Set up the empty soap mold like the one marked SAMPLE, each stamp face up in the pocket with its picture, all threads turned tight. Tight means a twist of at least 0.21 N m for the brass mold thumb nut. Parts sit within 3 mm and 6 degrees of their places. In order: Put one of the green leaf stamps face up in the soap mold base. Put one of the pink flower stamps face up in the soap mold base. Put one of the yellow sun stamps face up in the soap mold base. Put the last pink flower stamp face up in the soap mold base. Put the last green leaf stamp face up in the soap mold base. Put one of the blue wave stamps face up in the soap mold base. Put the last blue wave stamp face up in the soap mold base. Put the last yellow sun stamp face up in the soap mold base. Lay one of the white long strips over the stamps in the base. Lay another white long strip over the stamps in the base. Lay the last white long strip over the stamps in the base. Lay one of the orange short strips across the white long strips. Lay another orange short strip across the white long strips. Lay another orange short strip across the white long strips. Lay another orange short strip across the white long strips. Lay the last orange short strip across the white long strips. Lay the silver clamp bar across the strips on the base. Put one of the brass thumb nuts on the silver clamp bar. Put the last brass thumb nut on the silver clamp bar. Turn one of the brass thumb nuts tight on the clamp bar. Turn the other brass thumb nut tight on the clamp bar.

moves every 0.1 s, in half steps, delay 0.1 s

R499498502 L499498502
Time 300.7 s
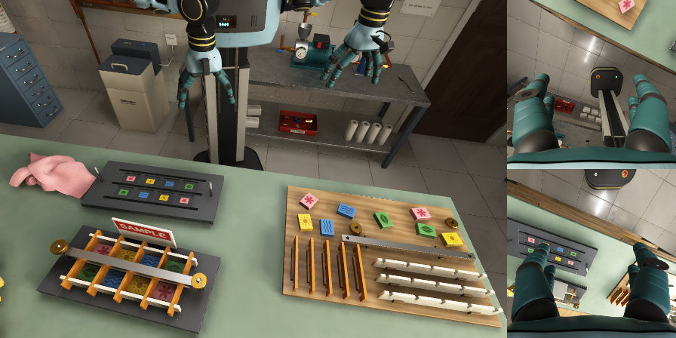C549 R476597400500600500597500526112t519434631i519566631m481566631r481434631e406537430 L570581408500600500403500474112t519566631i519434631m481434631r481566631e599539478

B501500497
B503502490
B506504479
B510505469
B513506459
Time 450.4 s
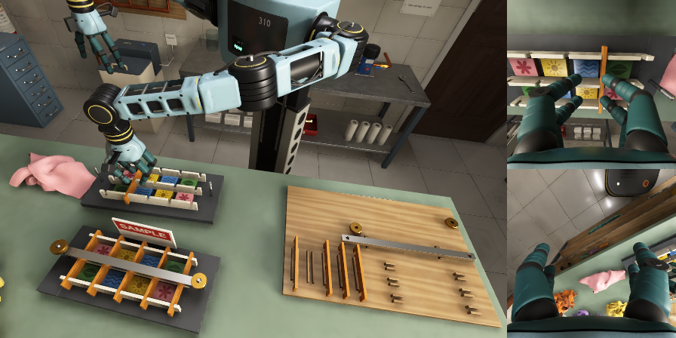C549 R395597441500600500579500439112t519434631i519566631m481566631r481434631e407558515 L434636363502600498401503511026t519521631i519479631m481479631r481521631e508567368

Re500496500 L664484435e652472397
L667488432502502500500e653478417
Re500500498 L669492432e660480436
L667494432
L669498432
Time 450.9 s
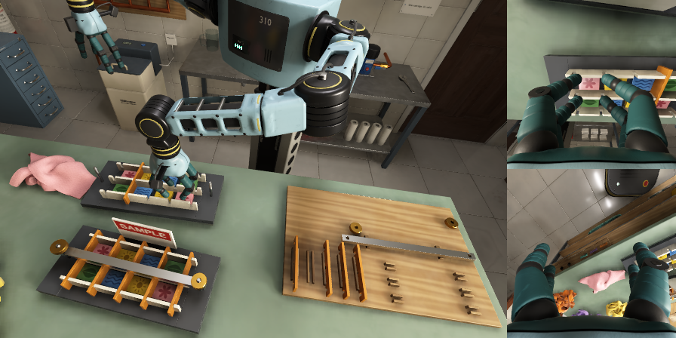C549 R395597441500600500579500439112t519434631i519566631m481566631r481434631e407557515 L464633350501600498401501512026t519521631i519479631m481479631r481521631e538561347

L667498432504500499500
L668500430
L667502430
L667504430
L667508430
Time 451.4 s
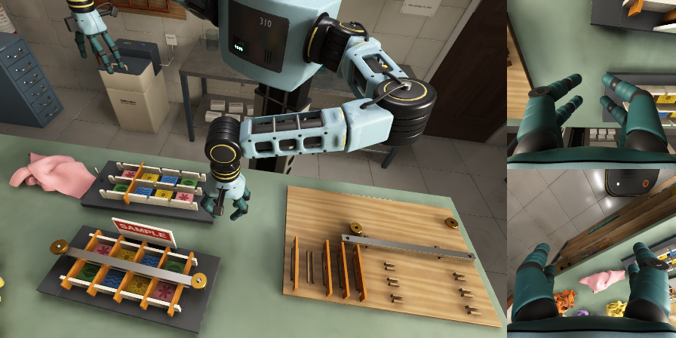C549 R396597441500600500579500439112t519434631i519566631m481566631r481434631e407558515 L496632336500600499401500512026t519521631i519479631m481479631r481521631e571560344

L667510430500502498500
L667512430
L667514432500502500500
L665518433
L656522437
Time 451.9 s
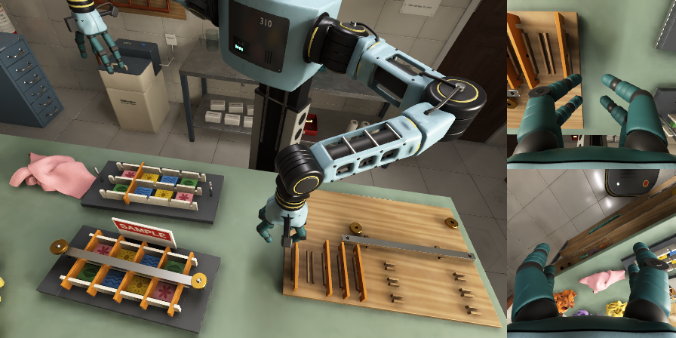C549 R396597440500600500579500439112t519434631i519566631m481566631r481434631e407558515 L528634322500600500401500513026t519521631i519479631m481479631r481521631e597563353

L639526443
L611532456
L583534466
L549524480
L525514492
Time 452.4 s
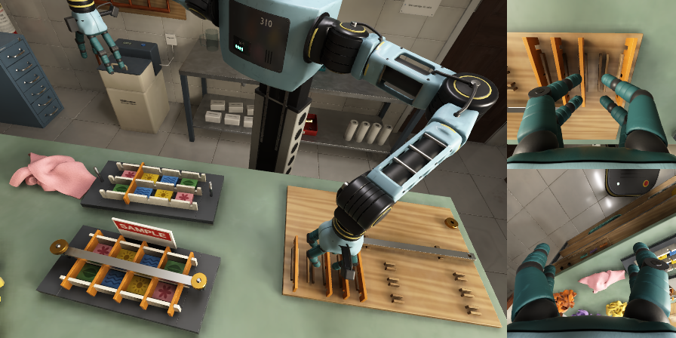C549 R396597440500600500579500439112t519434631i519566631m481566631r481434631e407558515 L553640311499600500401499513026t519521631i519479631m481479631r481521631e608566361

L510504498
hold
hold
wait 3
L497498503
hold
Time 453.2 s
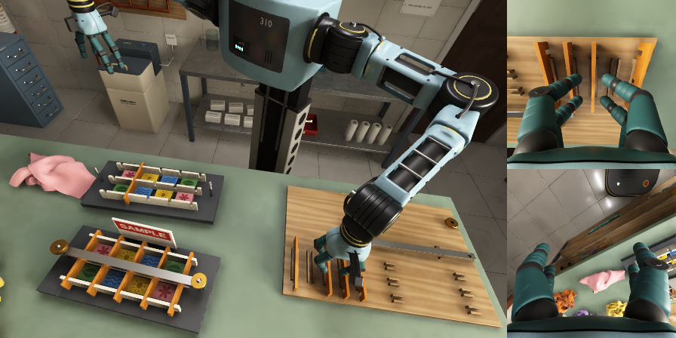C549 R396597440500600500579500439112t519434631i519566631m481566631r481434631e407558515 L557642310500600500401500513026t519521631i519479631m481479631r481521631e609566362

L497498503
L499500502
hold
hold
hold
L501516504t500495500i500505500m500504500r500495500
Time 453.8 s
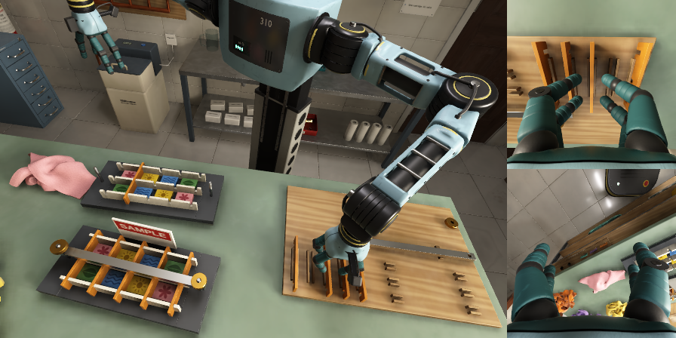C549 R396597440500600500579500439112t519434631i519566631m481566631r481434631e407558515 L556642310500600500401500513026t519521631i519479631m481479631r481521631e609566362

L501530504
L501536504t500495500m500504500r500495500
L501530504t500495500i500505500m500504500r500495500
L500518502t500495500i500505500m500504500r500495500
Lt500495500i500505500m500504500r500495500
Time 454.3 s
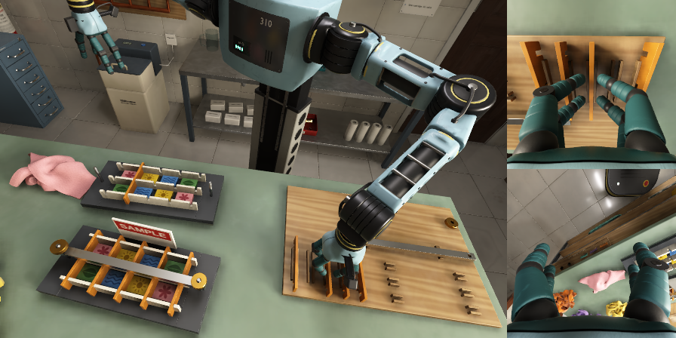C549 R396597440500600500579500439112t519434631i519566631m481566631r481434631e407558515 L556647310500600500401500513013t519515631i519485631m481484631r481515631e608566361

Lt500495500i500505500m500504500r500495500
Lt500495500i500505500m500504500r500495500
L500500502t500495500i500505500m500504500r500495500
L500496502t500501500i500500499m500504500r500495500
L500476502t500501500m500502501r500500499
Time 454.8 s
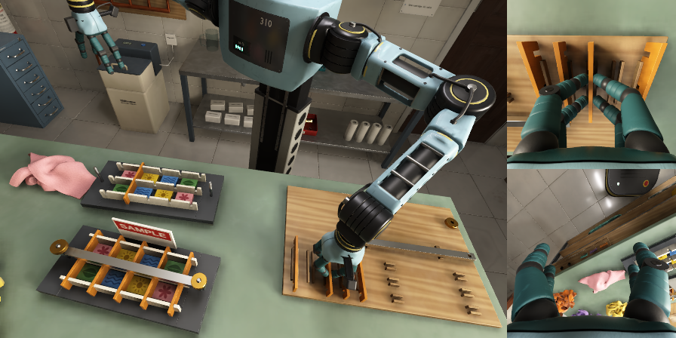C549 R396597440500600500579500439112t519434631i519566631m481566631r481434631e407558515 L556648310500600500401500513003t519509632i519489632m481489631r481509632e608567361

L495450505t500491496i500513494m500510495r500488494
L467432518t500483492i500524488m500522488r500477487
L430426535t500478488i500531481m500529481r500469480
Re501500498 L390432555m500528482e464480467
L362442567t500480489r500471481
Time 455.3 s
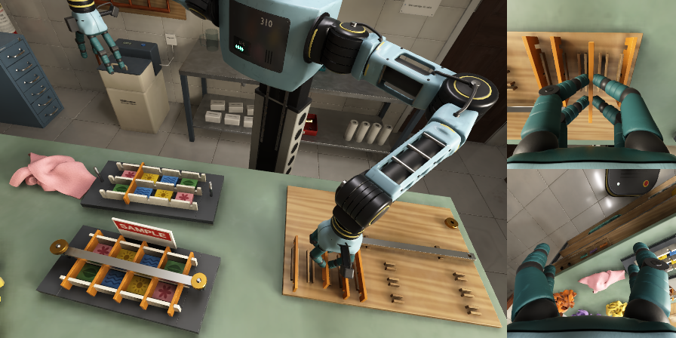C549 R396597440500600500579500439112t519434631i519566631m481566631r481434631e407558515 L550638313500600499401500513000t519507631i519491630m481491630r481507631e608566361

L345450575501500498500
L340458579
L336466581
L334470582500500500500
L333476584e357474451
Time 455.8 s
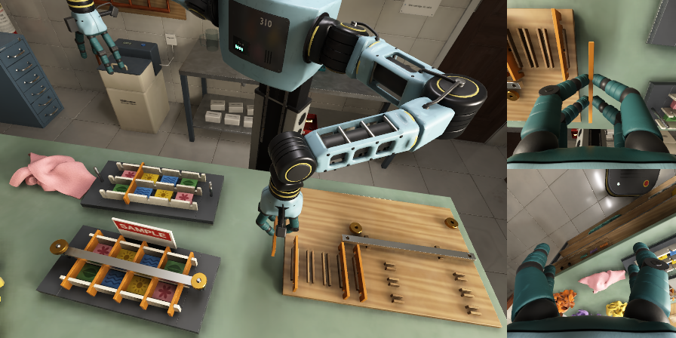C549 R396597440500600500579500439112t519434631i519566631m481566631r481434631e407558514 L519629327502600500401502513000t519507631i519491630m481491630r481507631e593561351

L331478585500500500500
L330480583
L330484583500498500500
L331488585
L331494585
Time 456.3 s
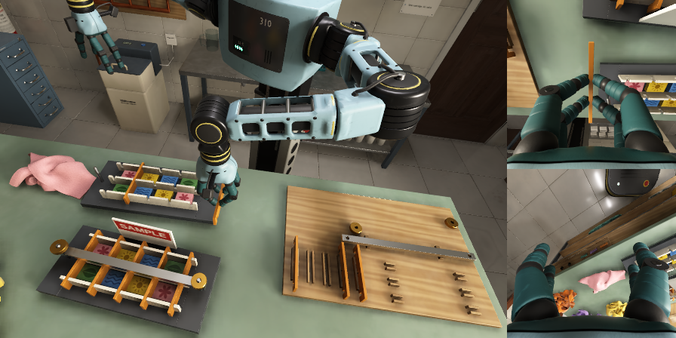C549 R395597440500600500579500439112t519434631i519566631m481566631r481434631e407558515 L486625343503600499401503512000t519507631i519491630m481491630r481507631e563557343

L331500585e327508540
L332508582500500502500e327514559
L344518578e342520572
L364530569
L401544552
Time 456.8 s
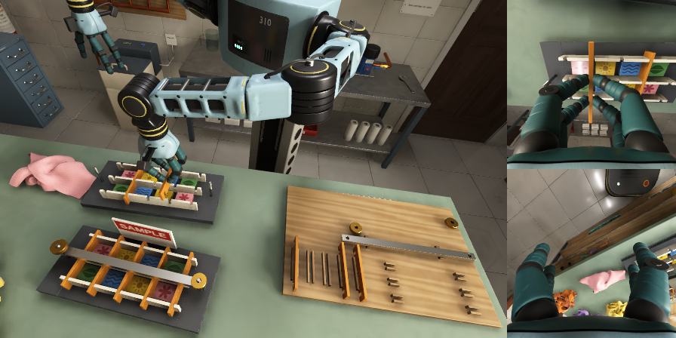C549 R395597441500600500579500439112t519434631i519566631m481566631r481434631e407557515 L453626359505600500401505512000t519507631i519491630m481491630r481507631e529558351

L438550533
L469540517
hold
L496510501499500502500
hold
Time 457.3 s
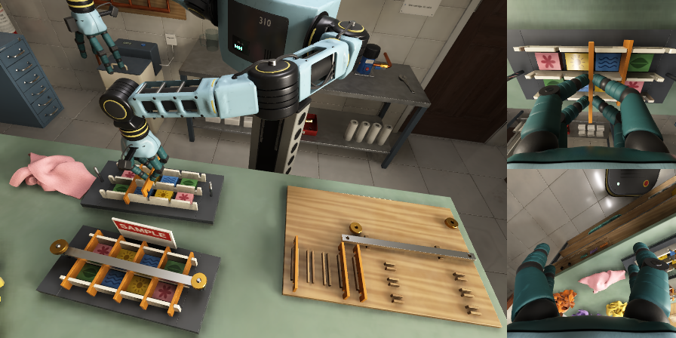C549 R395597441500600500579500439112t519434631i519566631m481566631r481434631e407557515 L442633365504600500401504512000t519507631i519491630m481491630r481507631e516564361

L502500500
hold
hold
hold
L506498499i500531480m500527483
hold
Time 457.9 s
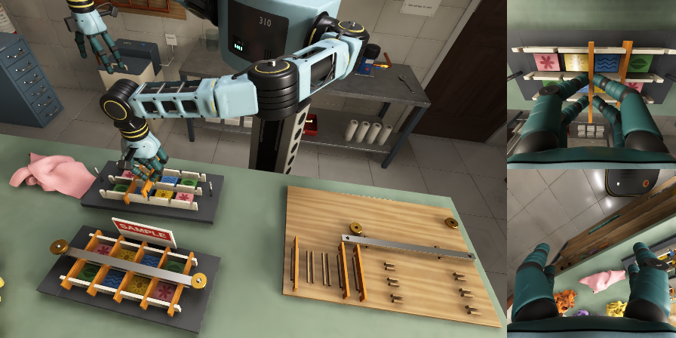C549 R395597441500600500579500439112t519434631i519566631m481566631r481434631e407557515 L442633365503600499401503512000t519507631i519491630m481491630r481507631e515564361

L506498499
hold
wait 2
L502512501500498500500
L500522502
L500530502
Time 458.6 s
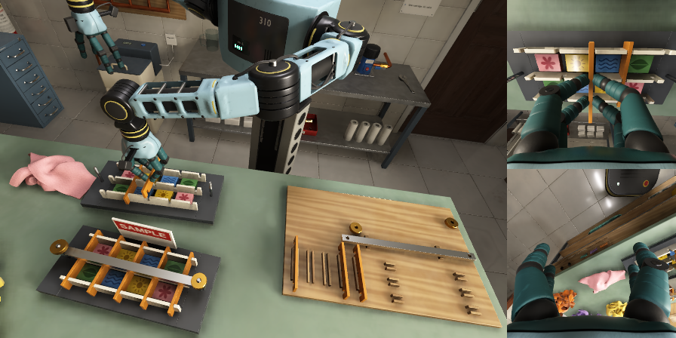C549 R395597441500600500579500439112t519434631i519566631m481566631r481434631e407557515 L442634364503600499401503512000t519507631i519491630m481491630r481507631e516564360

L500530502500498500500
L502530501
L504530501
L504532501
L502532501
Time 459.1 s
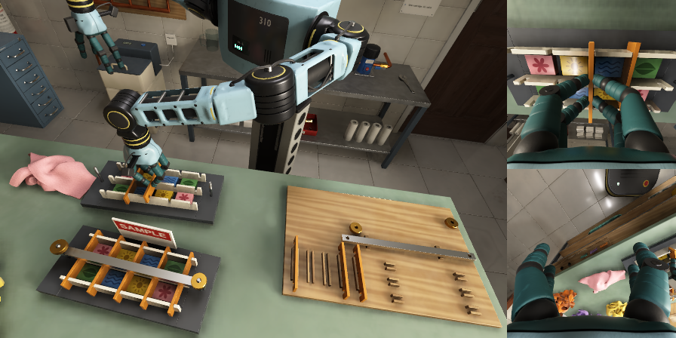C549 R395597441500600500579500439112t519434631i519566631m481566631r481434631e407557515 L442640365504600500401504510000t519507631i519491630m481491630r481507631e515567362

L502524501
hold
hold
hold
Lt500485492i500524486m500521489r500478487
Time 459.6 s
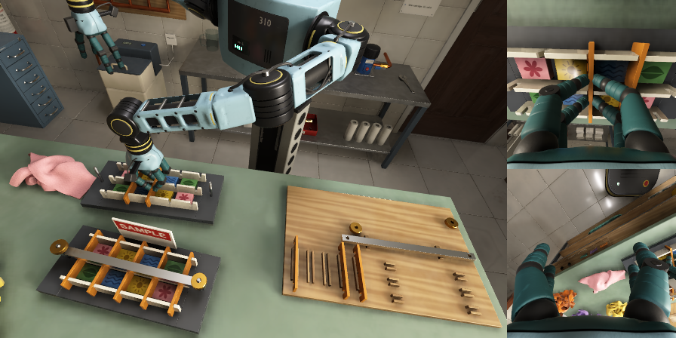C549 R395597441500600500579500439112t519434631i519566631m481566631r481434631e407557515 L442644365504600499401504510000t519507631i519491630m481491630r481507631e514569362

Lt500495498i500509497m500507497r500492497
L504498501t500501500i500499500m500499500r500501500
L504494501t500503500i500497500m500497500r500503500
L504484501t500505500i500495500m500495500r500505500
L504472499t500513500i500488500m500488500r500513500
L510456498t500511500i500490500m500490500
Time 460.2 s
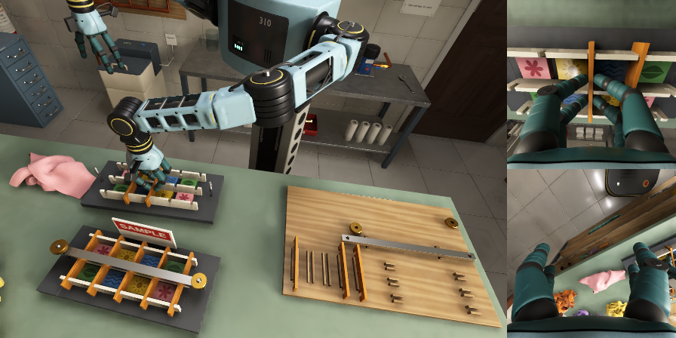C549 R395597441500600500579500439112t519434631i519566631m481566631r481434631e407557515 L442643365504600499401504510006t519511631i519488631m481488631r481510631e514569362

L521446493t500507500i500494500m500494500r500508500
L553446479
L585452462
L621462447
L644470438
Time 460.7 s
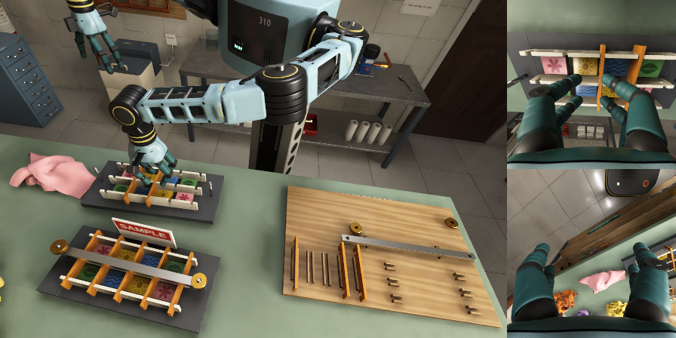C549 R395597441500600500579500439112t519434631i519566631m481566631r481434631e407557515 L448634362503600499401503510025t519521631i519479631m481479631r481521631e521563356

L657480433502502500500
L661488432502502500500
L663492431e655488468
L663496431502500500500e658488484
L663498431
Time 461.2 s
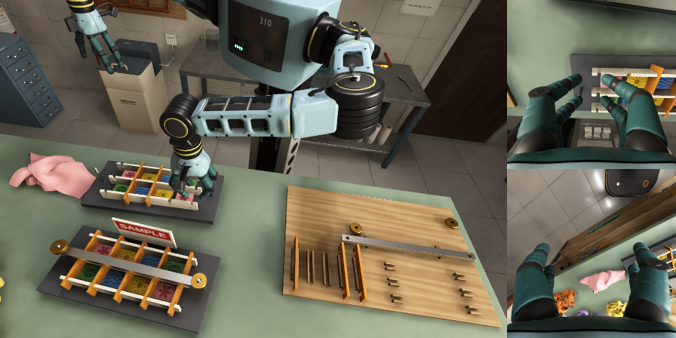C549 R396597441500600500579500439112t519434631i519566631m481566631r481434631e407557515 L476630349502600499401502511025t519521631i519479631m481479631r481521631e550559344

L663502431
L663506431502502500500
L663508431
L663510431
L663512431
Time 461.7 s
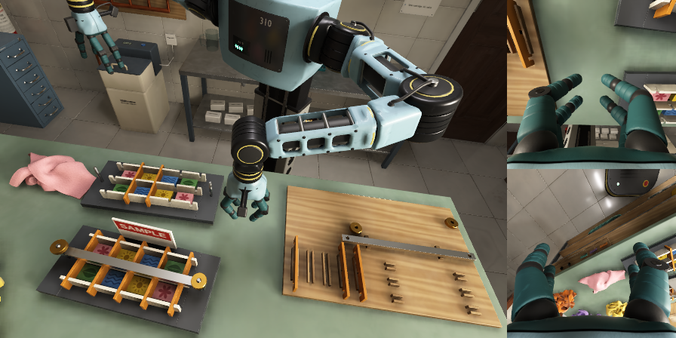C549 R396597441500600500579500439112t519434631i519566631m481566631r481434631e407558515 L508630335500600500401500512025t519521631i519479631m481479631r481521631e581559346

L663514431
L663518431500500500500
L663520433
L661524434
L650528438500502498500
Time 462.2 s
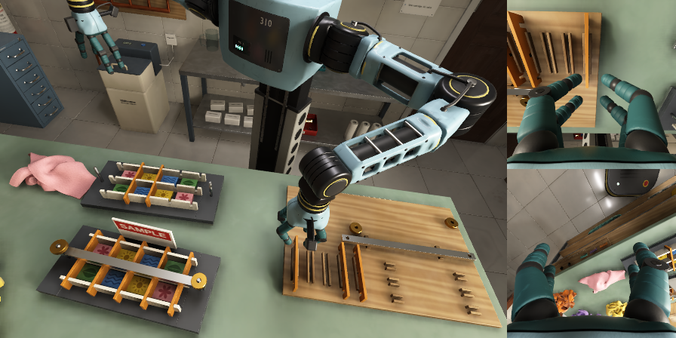C549 R396597440500600500579500439112t519434631i519566631m481566631r481434631e407557515 L539633321499600500401499512025t519521631i519479631m481479631r481521631e604564358

L635532444
L607536457
L579538467
L547528481
L525516492498500500500
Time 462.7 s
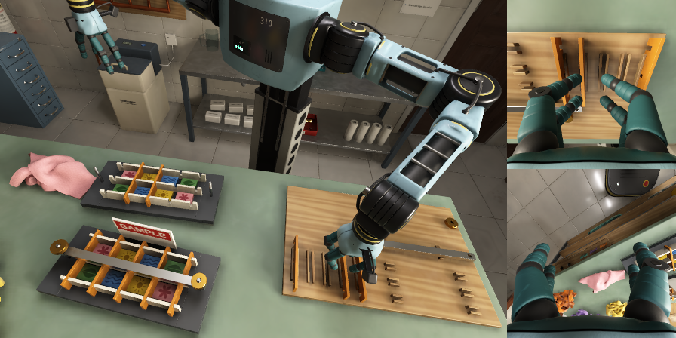C549 R396597440500600500579500439112t519434631i519566631m481566631r481434631e407557515 L563640310500600501401500513025t519521631i519479631m481479631r481521631e612566365

hold
hold
hold
hold
hold
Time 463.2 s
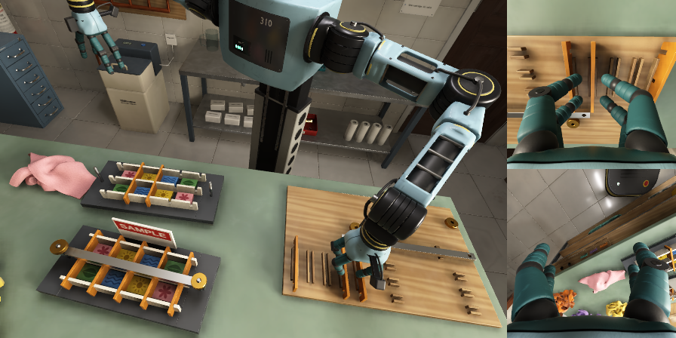C549 R396597440500600500579500439112t519434631i519566631m481566631r481434631e407557515 L566642309500600500401500513025t519521631i519479631m481479631r481521631e613566366

hold
L497500503
hold
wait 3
L501514504500500498500t500495500i500505500m500504500r500495500
L501526504
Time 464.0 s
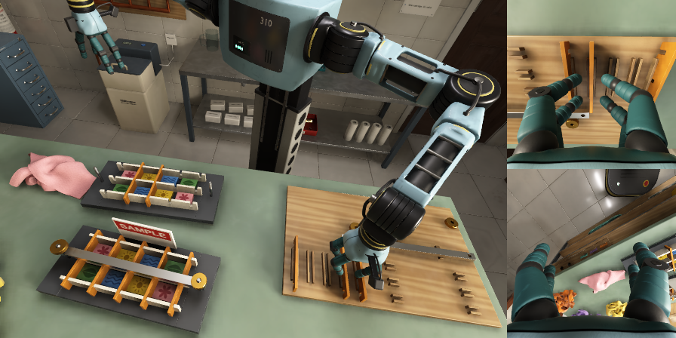C549 R396597440500600500579500439112t519434631i519566631m481566631r481434631e407557515 L566642309500600500401500513025t519521631i519479631m481479631r481521631e613566366

L501534504t500495500m500504500r500495500
L500528502t500495500i500505500m500504500r500495500
L500518502t500495500i500505500m500504500r500495500
Lt500495500m500504500r500495500
Lt500495500i500505500m500504500r500495500
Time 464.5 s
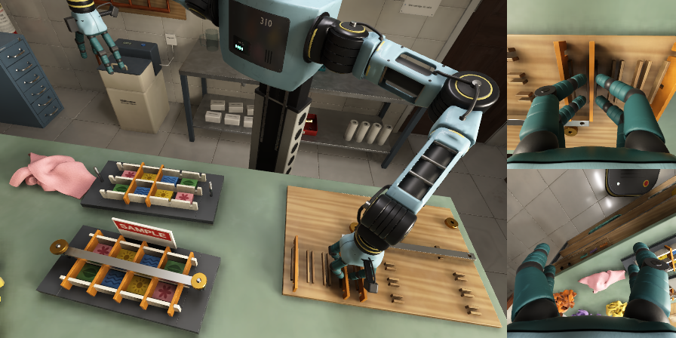C549 R396597440500600500579500439112t519434631i519566631m481566631r481434631e407557515 L566647309501600500401501513009t519512631i519487631m481485631r481513631e612566364

Lt500495500i500505500m500504500r500495500
Lt500495500i500505500m500504500r500495500
L500494502t500501500i500499500m500504500r500495500
L500476502t500499499i500502499m500501500r500499499
L495452503t500491496i500514494m500511495r500488494
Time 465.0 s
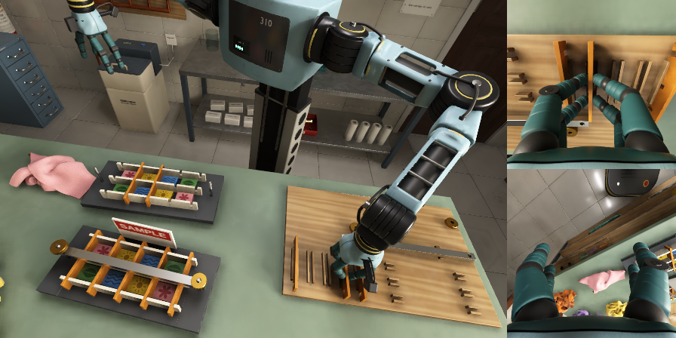C549 R396597440500600500579500439112t519434631i519566631m481566631r481434631e407557515 L566647309500600500401500513004t519509632i519489632m481489631r481509632e612566365

L469432517t500483492i500525487m500522488r500477487
L436426533t500479488i500532480m500530481r500470480
L395432553m500529482r500471481
L368442566
Re501500498 L349452574501500498500t500481489e442480446
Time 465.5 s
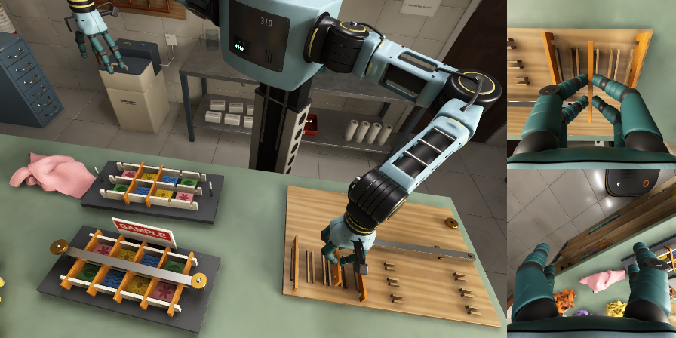C549 R396597440500600500579500439112t519434631i519566631m481566631r481434631e407557515 L555635314500600499401500513000t519506630i519491631m481490630r481506630e612566365

L344458578e426474437
L342464580e410468433
L343470582500498498500e394468432
L339474583e380468436
L337478583e363468442
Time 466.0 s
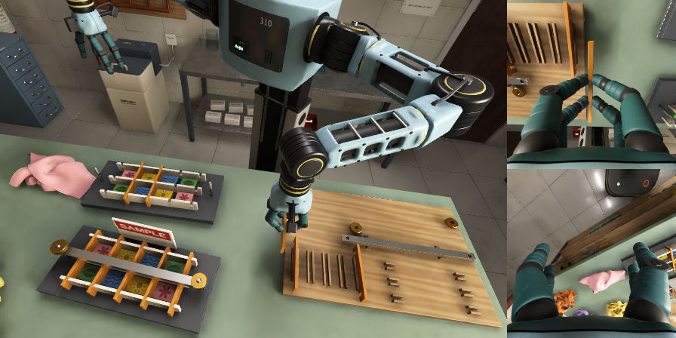C549 R396597440500600500579500439112t519434631i519566631m481566631r481434631e407557514 L524627329502600499401502513000t519506630i519491631m481491630r481506630e597561353

L337482583
L337484583
L337490585
L337494585500500500500
L337500585
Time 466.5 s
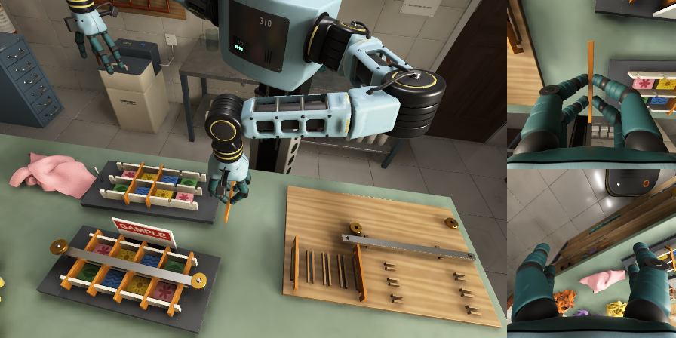C549 R396597440500600500579500439112t519434631i519566631m481566631r481434631e407558515 L492624345503600499401503512000t519506630i519491631m481491630r481506630e569556344

L339508583
L348518579e342512537
L368532568
L403544551
L440550533
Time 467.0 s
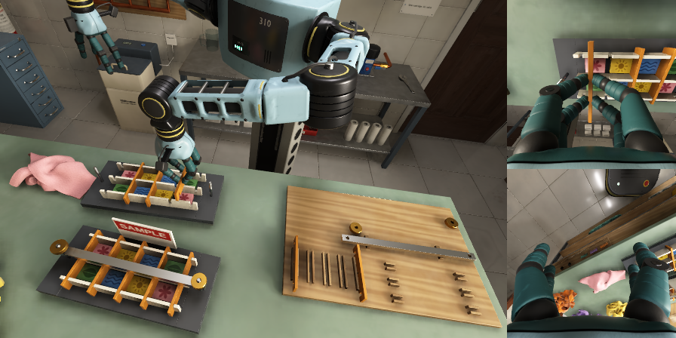C549 R395597441500600500579500439112t519434631i519566631m481566631r481434631e407558515 L462627360505600499401505512000t519506630i519491631m481491630r481506630e536557348

L471540517
hold
hold
L500502502
hold
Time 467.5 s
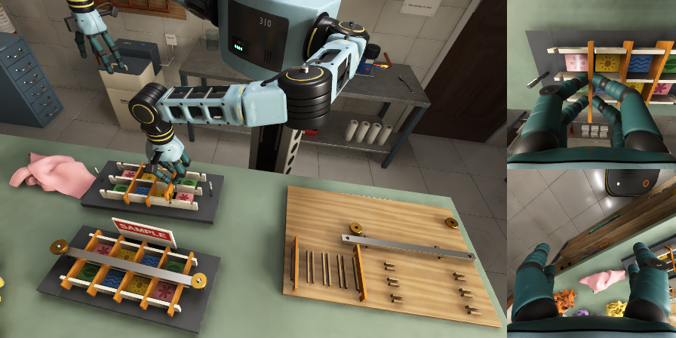C549 R396597441500600500579500439112t519434631i519566631m481566631r481434631e407558515 L456633363504600499401504512000t519506630i519491631m481491630r481506630e528561352

hold
L500510502500498500500
L500522502
L500530502
L500530500
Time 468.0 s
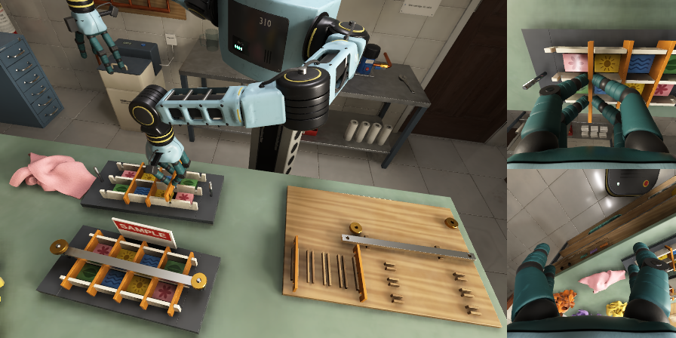C549 R395597441500600500579500439112t519434631i519566631m481566631r481434631e407558515 L456635363504600499401504512000t519506630i519491631m481491630r481506630e528562352

L502528500
L504530499
L504532501
L502534501
L502524501
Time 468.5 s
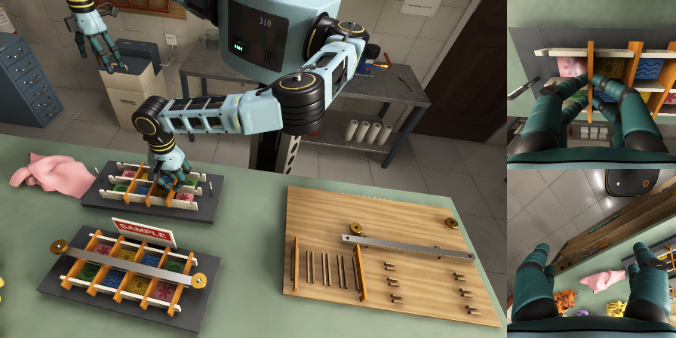C549 R395597441500600500579500439112t519434631i519566631m481566631r481434631e407558515 L456642363504600499401504511000t519506630i519491631m481490630r481506630e527565352

L502514501t500482490r500473482
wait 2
Lt500486493i500525486m500523487r500479488
L502500501t500495498i500509496m500508497r500492497
L502498501t500501500i500499500m500499500r500501500
L502494501t500503500i500497500m500497500r500503500
L502486500t500505500i500495500m500495500r500505500
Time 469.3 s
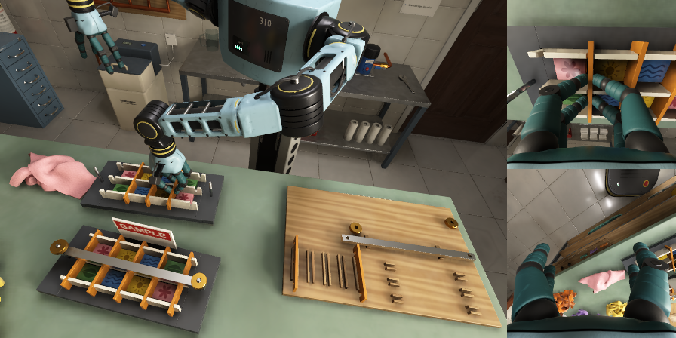C549 R395597441500600500579500439112t519434631i519566631m481566631r481434631e407558515 L456644363504600499401504511002t519508631i519490631m481489631r481507631e526566353

L504472499t500513500i500489500m500488500r500514500
L508454498r500512500
L519438494t500507500i500494500m500495500r500508500
L551432480t500502500
L585434462
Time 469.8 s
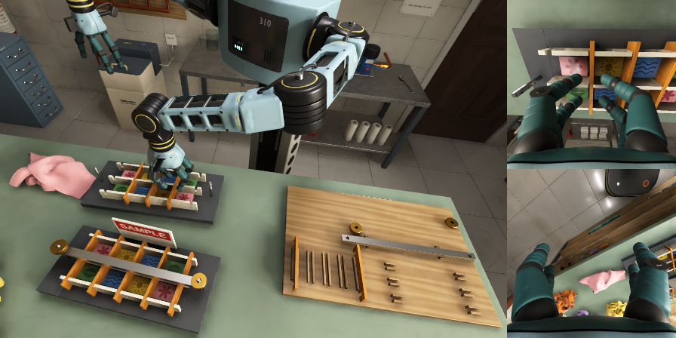C549 R395597441500600500579500439112t519434631i519566631m481566631r481434631e407558515 L456638363503600499401503511025t519521631i519479632m481478631r481520631e528563352

L625444444
L650458432e651470461
L668472426502500500500e666480472
L673484423502500500500e676488488
L675492424502500500500
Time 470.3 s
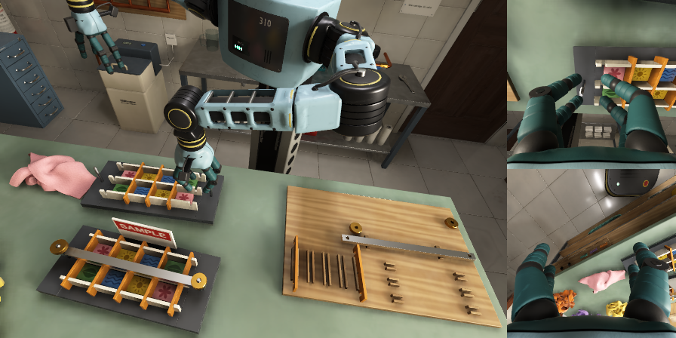C549 R396597441500600500579500439112t519434631i519566631m481566631r481434631e407558515 L479628352502600499401502511025t519521631i519479631m481479631r481521631e552557344

L675500424
L677504424502502500500
L677508422
L677514424
L675518424
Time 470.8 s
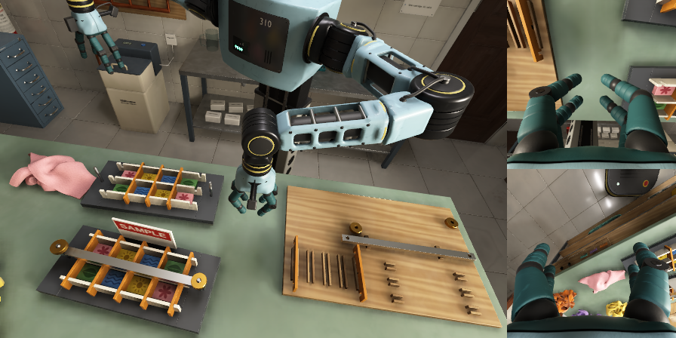C549 R396597441500600500579500439112t519434631i519566631m481566631r481434631e407558515 L512627336501600500401501512025t519521631i519479631m481479631r481521631e587559348

L675522424500500498500
L675524424500500500500
L675528424
L673534425
L663538431500502498500
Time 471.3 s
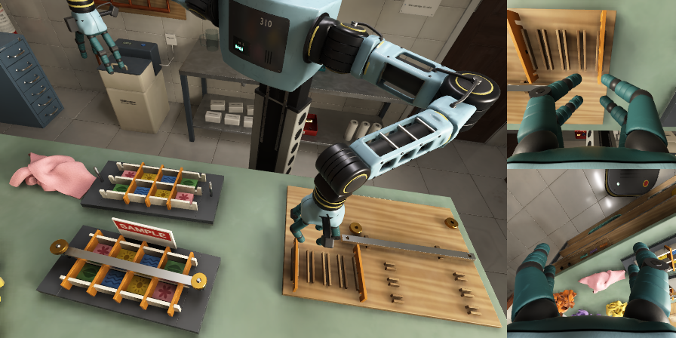C549 R396597440500600500579500439112t519434631i519566631m481566631r481434631e407558515 L546631321500600500401499512025t519521631i519479631m481479631r481521631e609565362

L644542438
L616544452
L584542464498500499500
L553530479
hold
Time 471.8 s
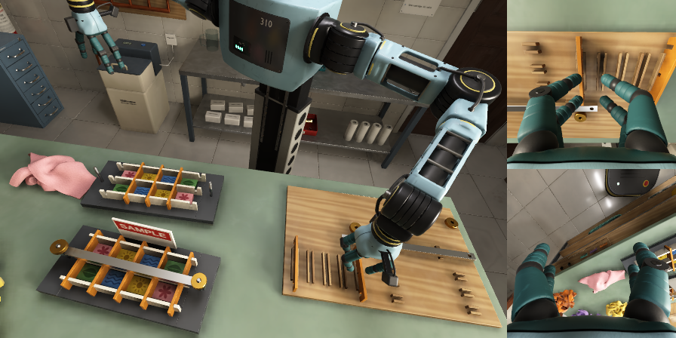C549 R396597440500600500579500439112t519434631i519566631m481566631r481434631e407558514 L572639309500600501401499513025t519521631i519479631m481479631r481521631e616567369

hold
L504502501
hold
hold
L500516502t500496500i500506499m500504500r500495500
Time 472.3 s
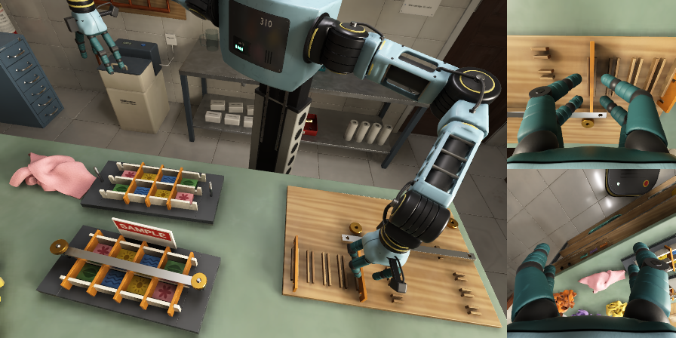C549 R396597440500600500579500439112t519434631i519566631m481566631r481434631e407558514 L575642308500600500401500513025t519521631i519479631m481479631r481521631e616567370

L501532504
L501538504t500496500i500506500m500504500r500495500
L501532504t500496500i500505500m500504500r500495500
L500518502t500496500i500504500m500504500r500495500
Lt500496500i500505500m500504500r500495500
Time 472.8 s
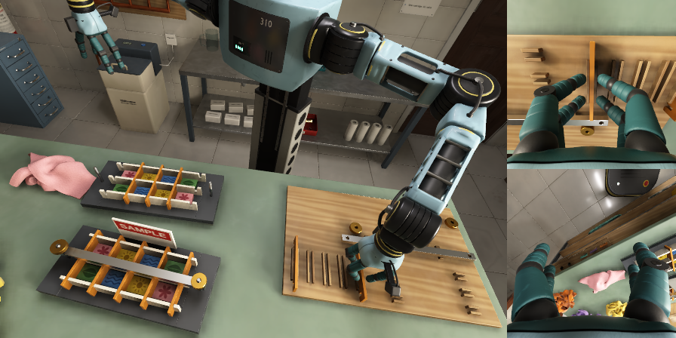C549 R396597440500600500579500439112t519434631i519566631m481566631r481434631e407558514 L575647308500600500401500513013t519515631i519486631m481484631r481514631e615567368

Lt500496500i500505500m500504500r500495500
Lt500496500i500505500m500504500r500495500
Lt500496500i500505500m500504500r500495500
L500496502t500496500i500501500m500504500r500499500
L500476502t500501500i500500499m500504500r500500499
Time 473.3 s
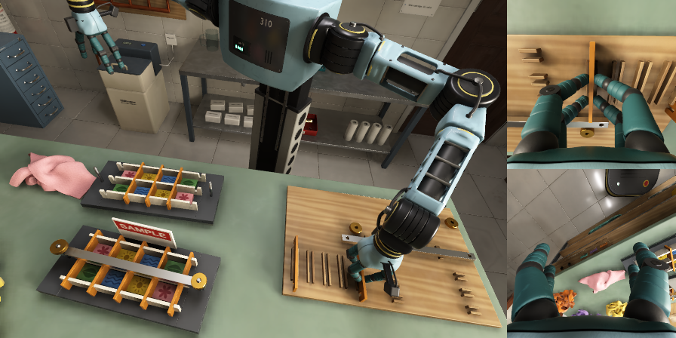C549 R396597440500600500579500439112t519434631i519566631m481566631r481434631e407558514 L575648308500600500401500513003t519510631i519490632m481489631r481509632e615567368

L497452505t500496498i500509496m500506497r500492496
L471430517t500488494i500521489m500517491r500479489
L438422533t500481490i500530483m500526484r500470482
L399424550t500480489i500530481m500528482r500470481
L371432565501500498500
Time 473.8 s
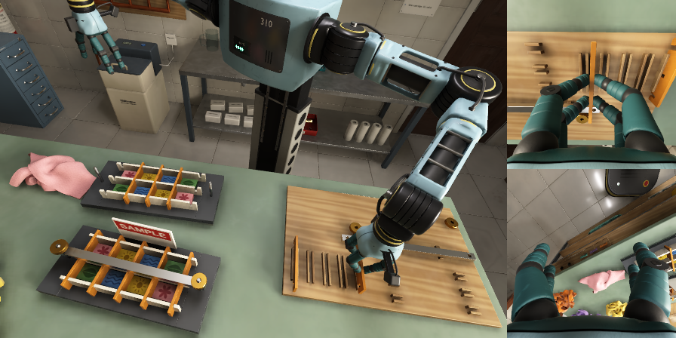C549 R396597440500600500579500439112t519434631i519566631m481566631r481434631e407558514 L570638310500600499401500513000t519509630i519493631m481491630r481507630e616567370

L355442575
L348450581
L345458583
Re500502500 L343462584500500500500e422480430
L341466584
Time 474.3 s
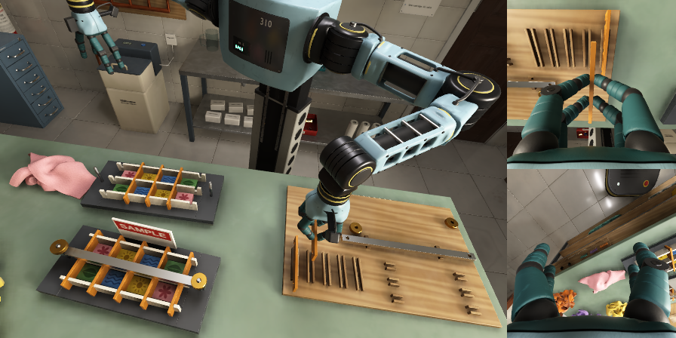C549 R396597440500600500579500439112t519434631i519566631m481566631r481434631e407558514 L542627325502600499401502513000t519508630i519493631m481491630r481507630e609565362

L341470584
L341476584502500500500
L341480584502498500500e358478437
L339486585e346476448
L340492587500500500500
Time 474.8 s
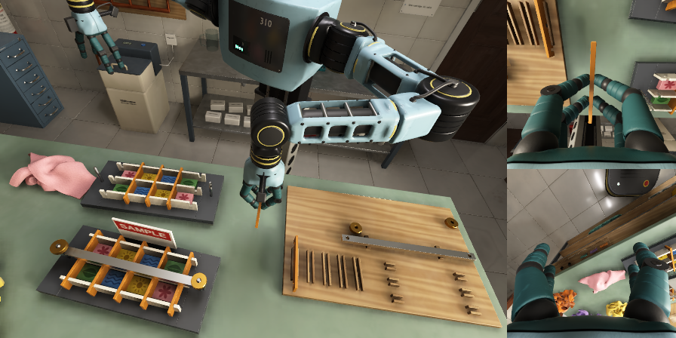C549 R396597440500600500579500439112t519434631i519566631m481566631r481434631e407558514 L510622340503600500401503512000t519508630i519493631m481491630r481507630e588561348

L340502587500500500500
L343514586
L356532579
L378550567
L415560549500500502500
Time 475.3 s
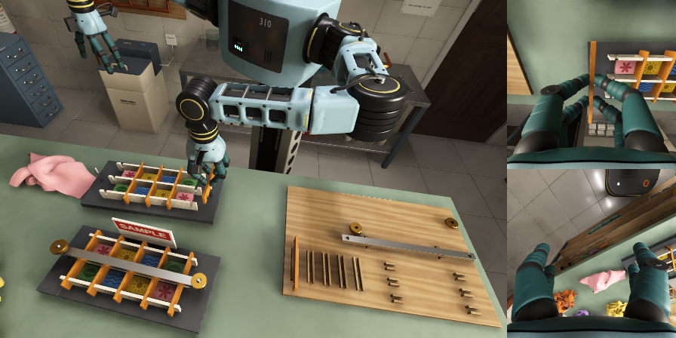C549 R395597441500600500579500439112t519434631i519566631m481566631r481434631e407558514 L480624356504600500401504512000t519508630i519493631m481491630r481507630e555559343

L450562530
L477546516
L494528508
hold
hold
